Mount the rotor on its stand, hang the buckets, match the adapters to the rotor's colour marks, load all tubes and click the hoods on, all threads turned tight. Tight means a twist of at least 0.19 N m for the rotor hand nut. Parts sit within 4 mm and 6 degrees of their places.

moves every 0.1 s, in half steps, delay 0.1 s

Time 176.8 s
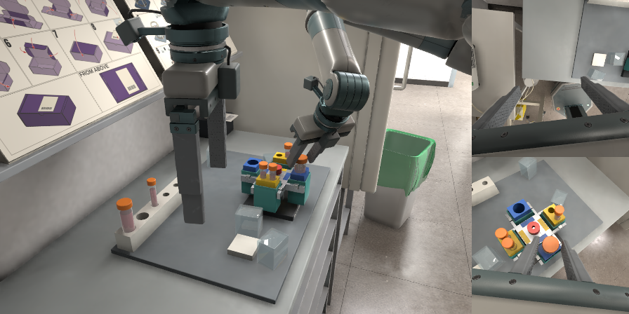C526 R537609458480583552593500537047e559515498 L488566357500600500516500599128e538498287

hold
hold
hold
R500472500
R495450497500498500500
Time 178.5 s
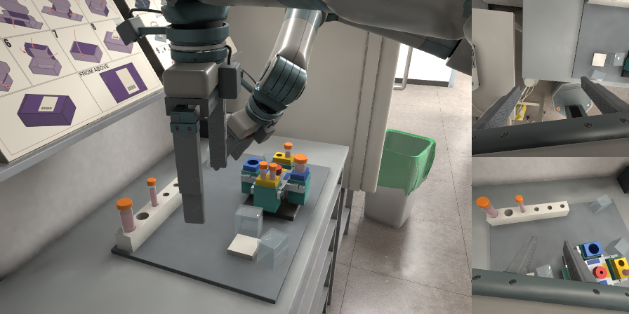C526 R487600442455581539564499576056e553514487 L489566357500600500516500599128e538498287

R371508453502460505500
R373508454500462504500
R373508454500462504500
R373510454499460506500
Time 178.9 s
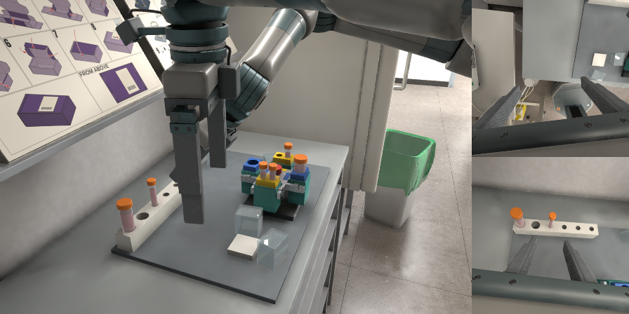C526 R464602434446580528545499589056e548519480 L489566357500600500516500599128e538498287

R377510454501460507500
R385514456501464507500
R409520466500472504500
R438528476500480504500
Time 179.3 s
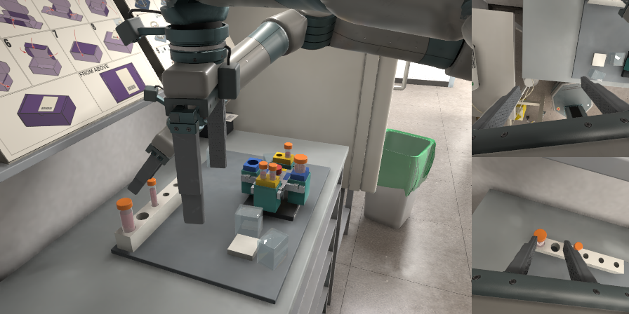C526 R442604426440578515523499597056e544527471 L488566357500600500516500599128e538498287

R470522489
R491512495
R500502500499498502500
hold
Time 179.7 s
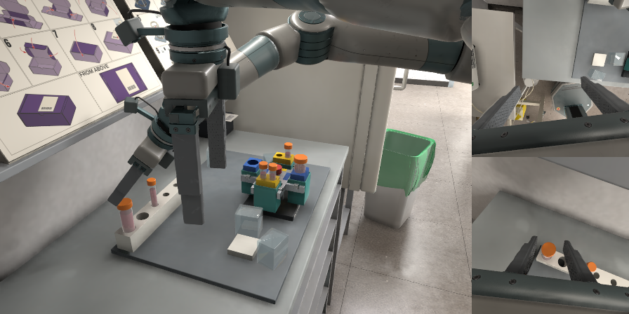C526 R433608423438578510515499599056e542533466 L488566357500600500516500599128e538498287

hold
R504516500
R504532500498500499500
R504544500
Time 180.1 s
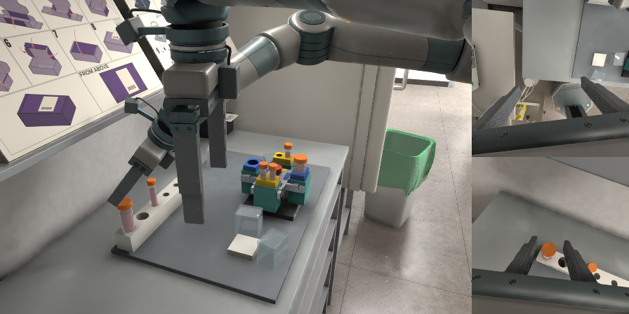C526 R433609423437577509514500599056e542534466 L489566357500600500516500599128e538498287

R503542499
R504526500
R504512502
R504500502
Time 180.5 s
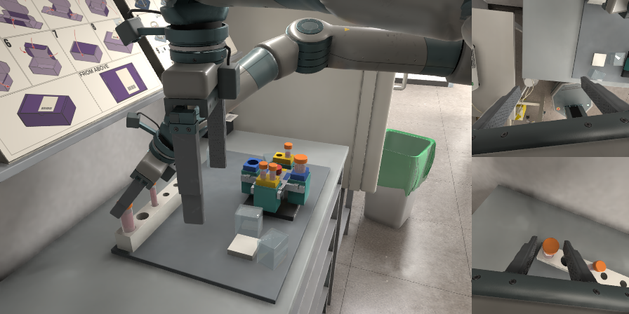C526 R433617422438578509514500599056e541539465 L488566357500600500516500599128e538498287

R504498502500500500486
hold
hold
hold
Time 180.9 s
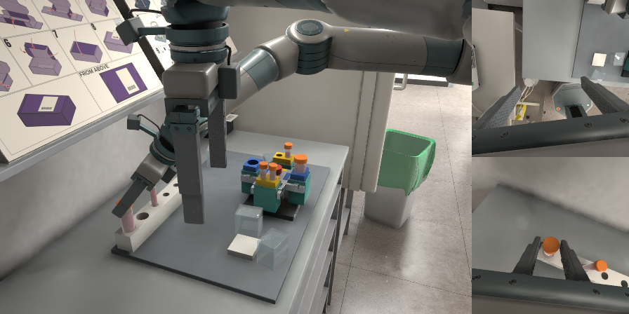C526 R433617422438578509514500599042e541539465 L489566357500600500516500599128e538498287

R504498502499500502488
hold
R504496502500500500495
hold
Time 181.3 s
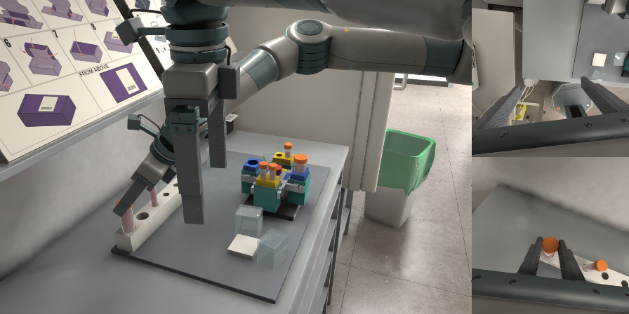C526 R433617422438578508514501599033e541539466 L489566357500600500516500599128e538498287

hold
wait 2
R504498502
R505498503
hold
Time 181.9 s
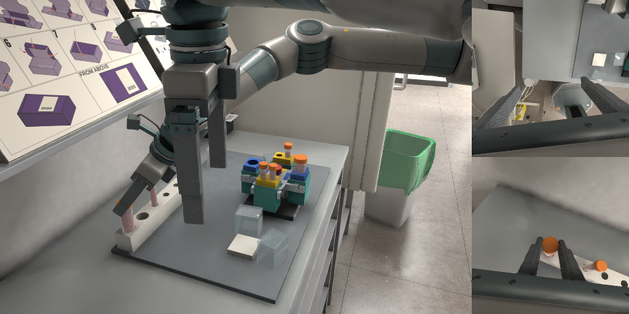C526 R433617422438578509514500599032e541539465 L489566357500600500516500599128e538498287

R505496503
hold
hold
hold
R504476502
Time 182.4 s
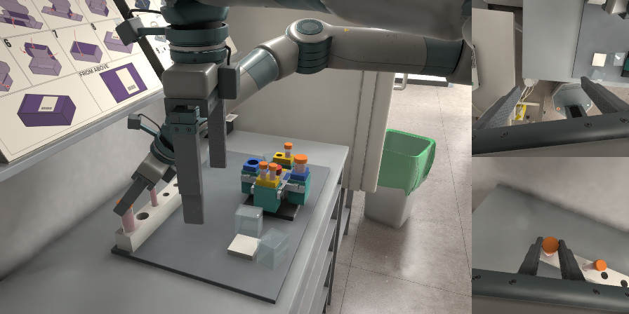C526 R433617422438578508514501599032e541539466 L488566357500600500516500599128e538498287

R504454502
R505432503
R509426505
R520426513
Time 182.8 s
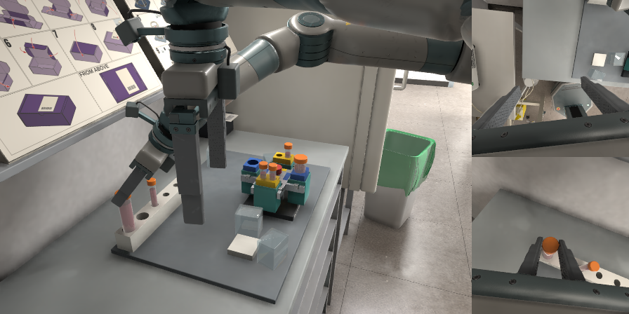C526 R433609422438578509514500599032e542535467 L488566357500600500516500599128e538498287

R539430525
R565444543
R588458557e540448591
R604470568e547452599
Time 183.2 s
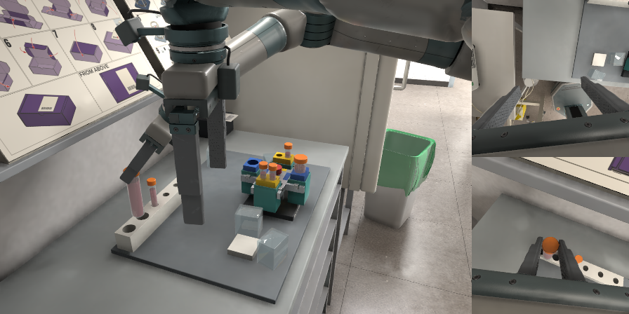C526 R441598427438578509514500599032e545526474 L488566357500600500516500599128e538498287

R610472571e554456600
R611474572
R610474571
R610474571
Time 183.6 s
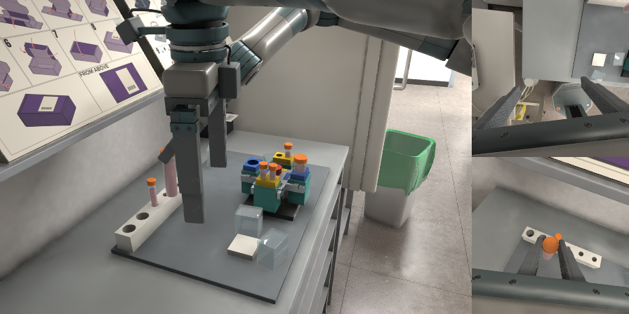C526 R460593439437577508514500599032e555517493 L489566357500600500516500599128e538498287

R610474571
R610474571
R611474572e581482583
R611476572e586486581
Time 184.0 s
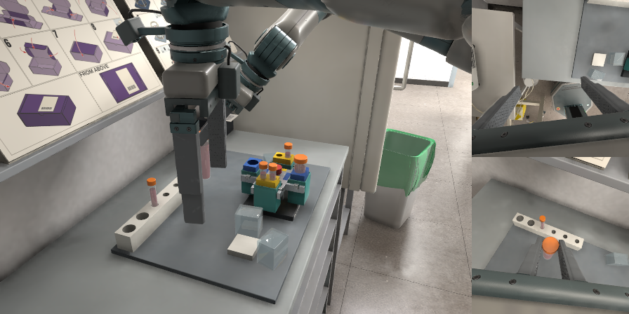C526 R479588452437577508514501599032e569512510 L489566357500600500516500599128e538498287

R610478571e590492579
R607482567e590500574
R600492564e586508568
R580508551
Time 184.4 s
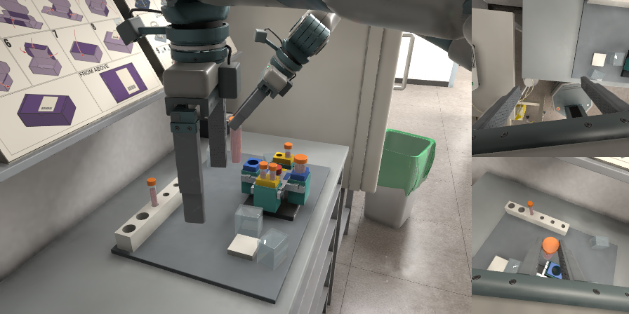C526 R498584464437577508514501599032e585510525 L489566357500600500516500599128e538498287

R557522534
R531520518
hold
hold
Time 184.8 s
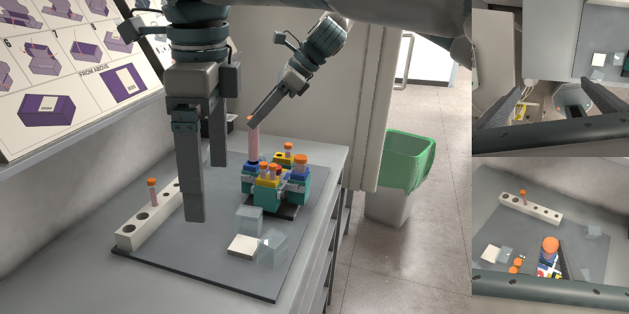C526 R507587470438578509514500599032e595513533 L489566357500600500516500599128e538498287

hold
hold
hold
hold
R502498496
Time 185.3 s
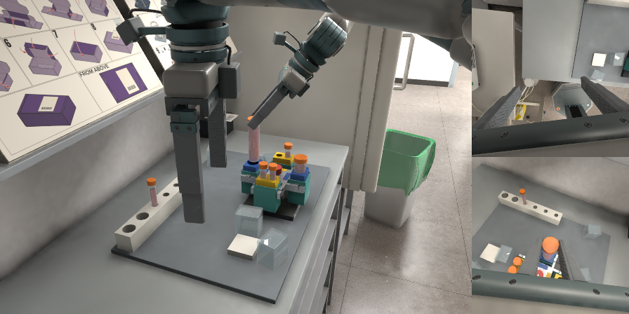C526 R507587470438578509514500599032e596514533 L489566357500600500516500599128e538498287

R500498496
hold
hold
hold
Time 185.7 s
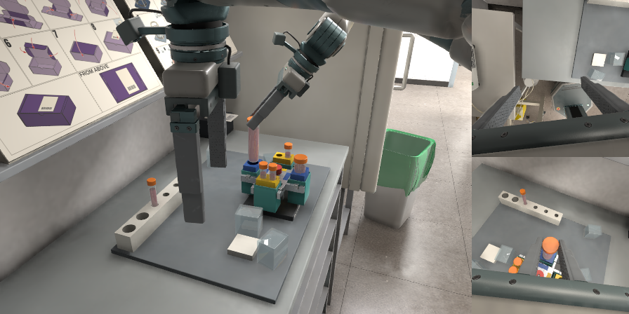C526 R507587470438578509514500599032e595514532 L489566357500600500516500599128e538498287

R503498499498500499500
R503500499499500497500
R503508499
R503518499
R503532499
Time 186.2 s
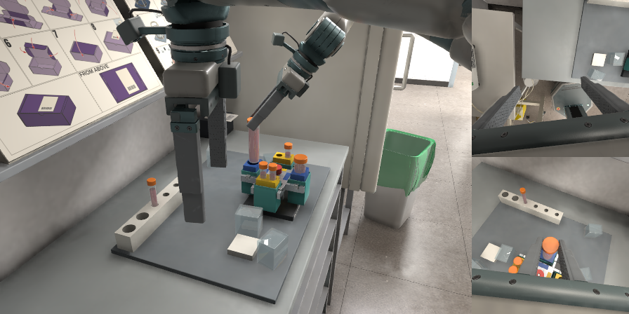C526 R507588470439579508514501599032e595514532 L489566357500600500516500599128e538498287

R503542499
R501556498
R503564499e478532495
R504566497498500499500
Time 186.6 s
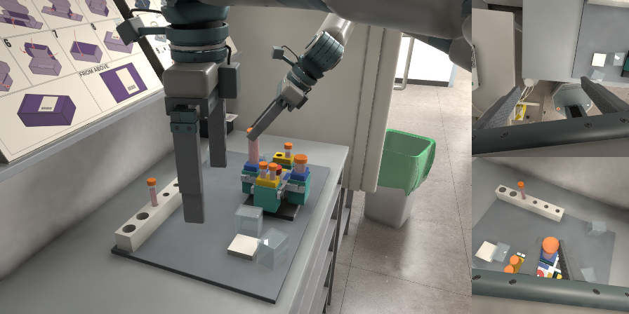C526 R507597470439579508514500599032e593518533 L489566357500600500516500599128e538498287

R504558497
R503546499
R503530499
R503514499
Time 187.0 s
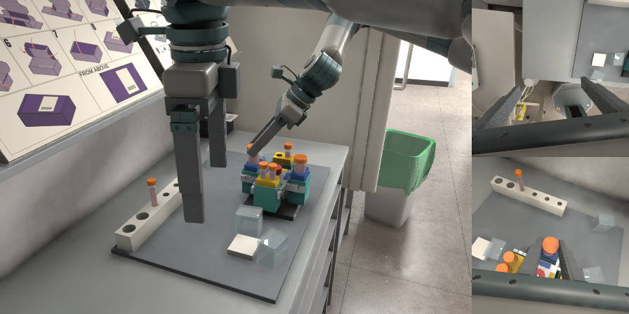C526 R507607470439579508514501599032e590524533 L489566357500600500516500599128e538498287

hold
hold
hold
R503498499500500500514
hold
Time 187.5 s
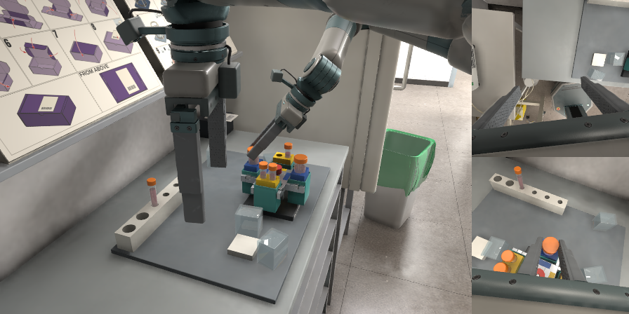C526 R507609470439579508514501599032e590525533 L489566357500600500516500599128e538498287

hold
hold
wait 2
R499472497
R494450495500502500500
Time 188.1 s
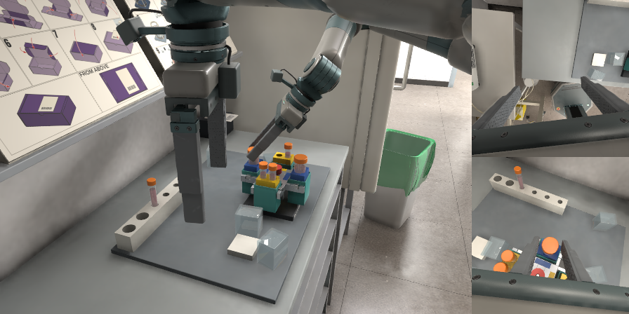C526 R507609470439579508514501599046e590525533 L489566357500600500516500599128e538498287

R475442487501504498500
R450456478501506498500e456462459
R420476467500510496500
R399492461500512496497
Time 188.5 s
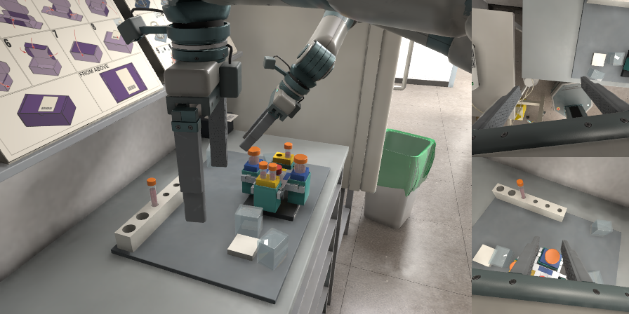C526 R501600468440579510517501599046e588520530 L489566357500600500516500599128e538498287

R385504456500514496500
R384508455499514497500
R384510455499514497500e409510403
R385508453498514499500
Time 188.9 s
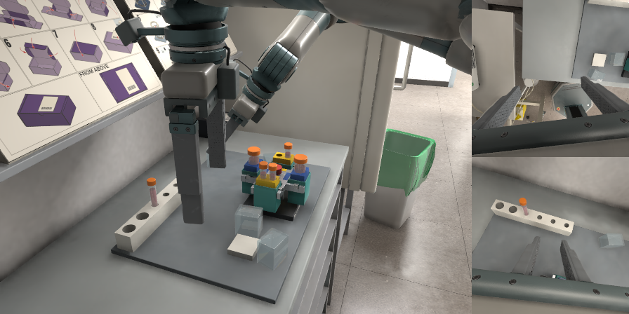C526 R480601460444582514525500597043e572518516 L488566357500600500516500599128e538498287

R384508455498514499500
R384510455499514497500
R385512456499514497500
R393514458499512497500
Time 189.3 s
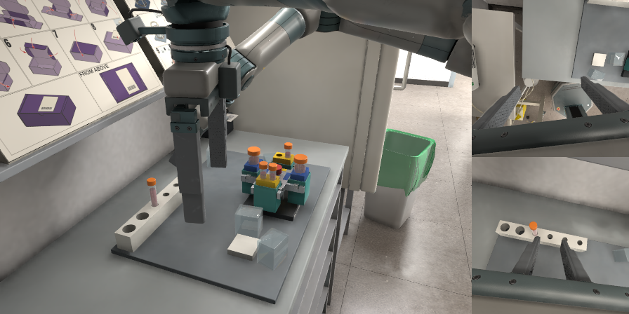C526 R459603452448583518534501594043e557521498 L489566357500600500516500599128e538498287

R417522468500510500500
R445528480
R473524491501504503500
hold
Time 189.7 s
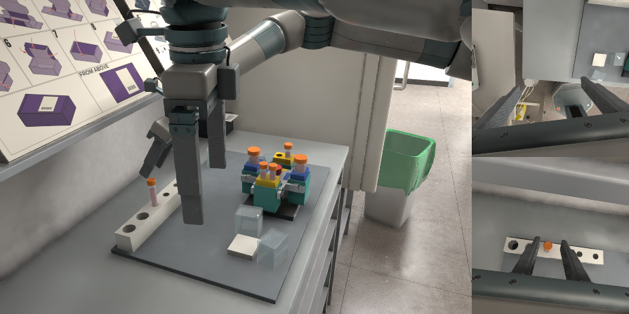C526 R445607447450584521539500592043e547528481 L488566357500600500516500599128e538498287

hold
hold
hold
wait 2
R501498503
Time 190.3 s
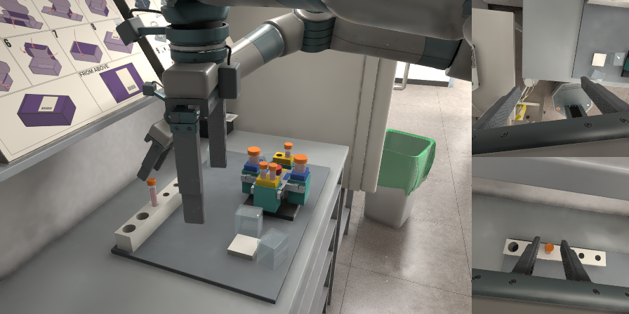C526 R444609447449583522540500592043e546529480 L489566357500600500516500599128e538498287

hold
R503496504
hold
hold
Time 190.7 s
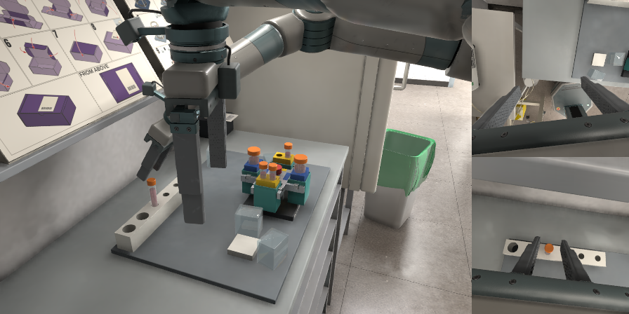C526 R444608447449583522540500592043e546530480 L489566357500600500516500599128e538498287

R504514500499500497500
R504532500
R505544498
R504542500500498500500
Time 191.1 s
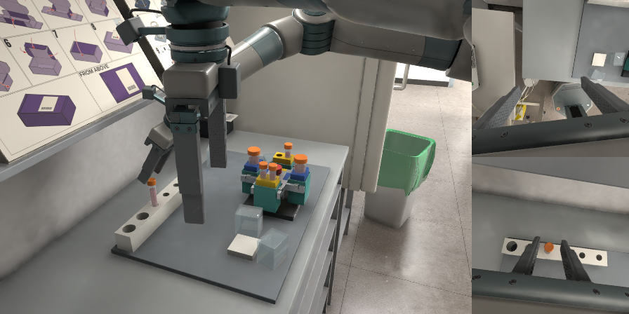C526 R444612447450584521540500592043e546531479 L489566357500600500516500599128e538498287

R504528500
R504512502
hold
R504498502500500500486
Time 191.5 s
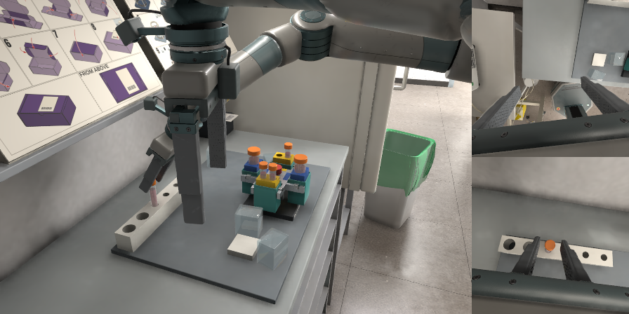C526 R444617447450584521539500592043e545534479 L488566357500600500516500599128e538498287

hold
hold
R503498499
R503498499500500500488
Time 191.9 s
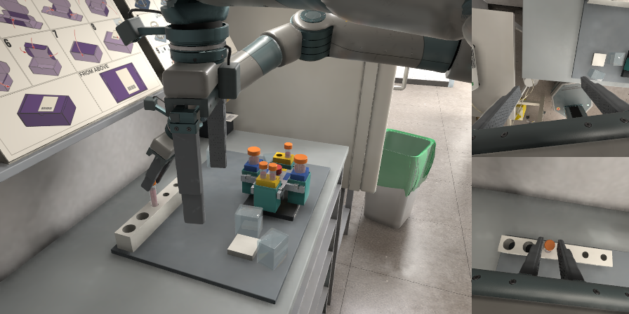C526 R444617447450584521539500592029e545534479 L489566357500600500516500599128e538498287

hold
hold
hold
R504476502500500500496
R504452502
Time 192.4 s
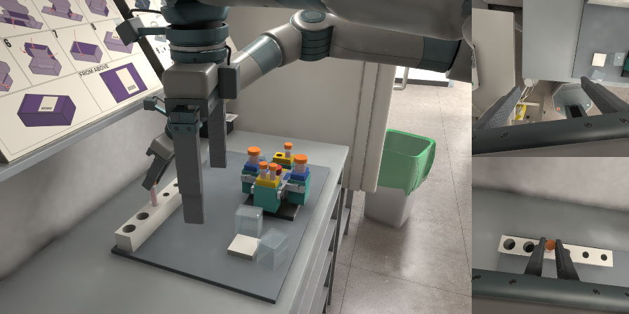C526 R444617447450584521539500592020e545534479 L489566357500600500516500599128e538498287

R504430502
R508422502
R525420509500502500500
R546420520500506500500
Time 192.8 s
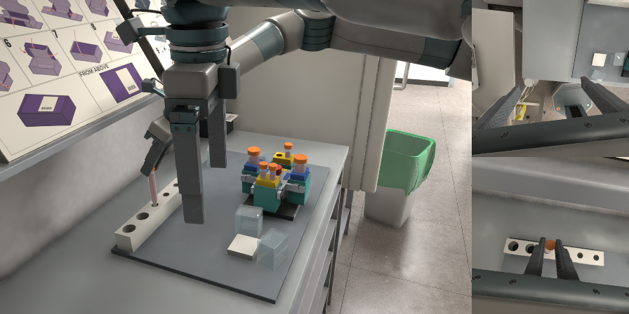C526 R445605447450584521539500592020e546529480 L489566357500600500516500599128e538498287

R575428533500508500500e538440556
R600436541500510500500e548438568
R614442549500510500500e554440573
R619446549499510497500
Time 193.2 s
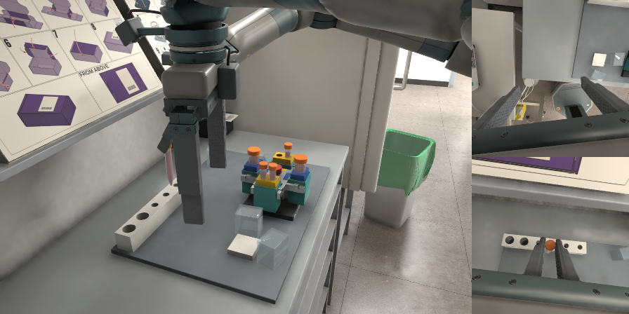C526 R458593452450584524543500590020e553518489 L488566357500600500516500599128e538498287

R619446549499510497500
R617448548499512497500
R617448548501512498500
R617448548501512498500
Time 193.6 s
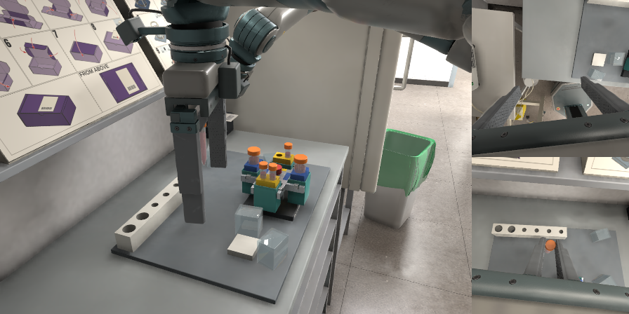C526 R478583461452584526549501587020e565508503 L489566357500600500516500599128e538498287

R621452550501512498500e572466560
R623460551499512497500e575472560
R625476550499512497500e575482560
R627490551499512497500e573494559
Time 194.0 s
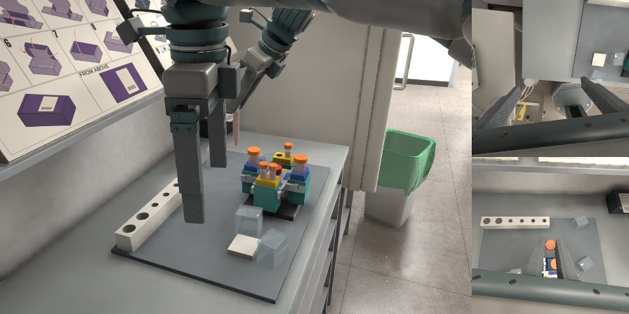C526 R499575469454584530555500584020e579502515 L489566357500600500516500599128e538498287

R623498549501512498500e571502555
R615506547501512498500e566508550
R590528536501510498500
R562550524
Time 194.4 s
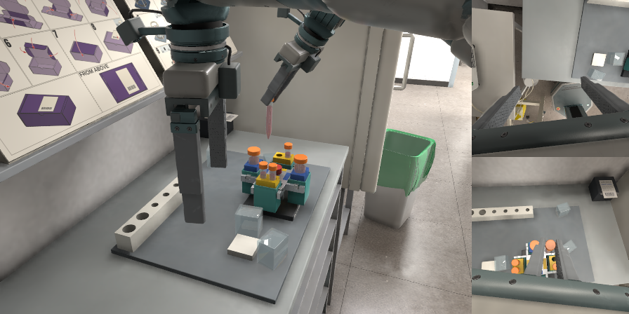C526 R520575478456584533560500580020e593501526 L489566357500600500516500599128e538498287

R534564513
R516562504
R504540500
R504518497
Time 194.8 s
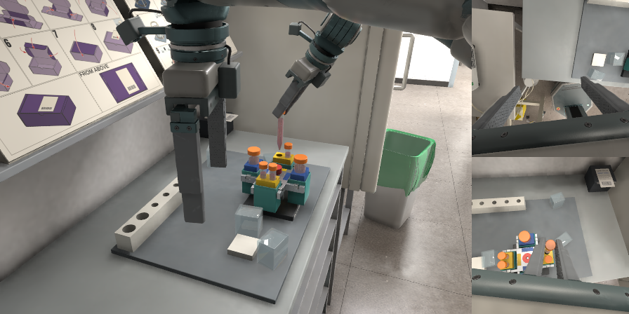C526 R526586480457584534562500579020e595507530 L488566357500600500516500599128e538498287

hold
hold
R503498499
hold
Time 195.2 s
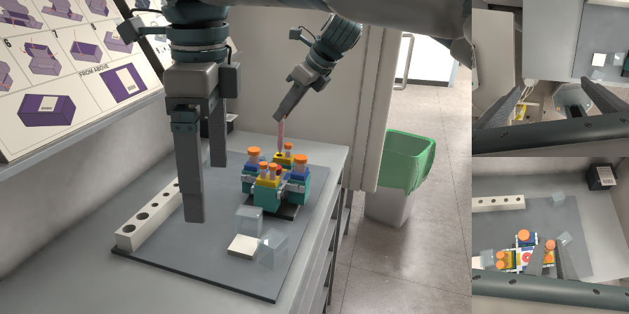C526 R526587480457584533561500579020e594508530 L489566357500600500516500599128e538498287

hold
R501498498
R501498498
hold
R501498498
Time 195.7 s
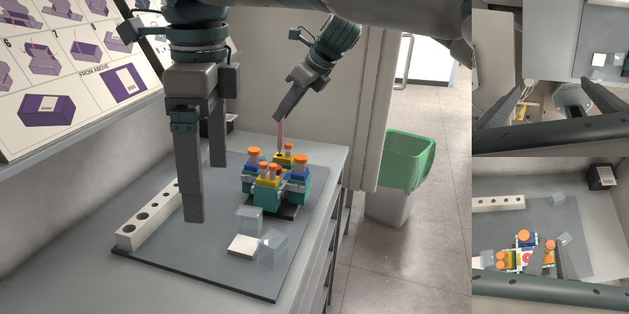C526 R526587480457584533562500579020e594508530 L489566357500600500516500599128e538498287

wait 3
R503502499502502501500
R503510499
R503520499
R501530498e484512496
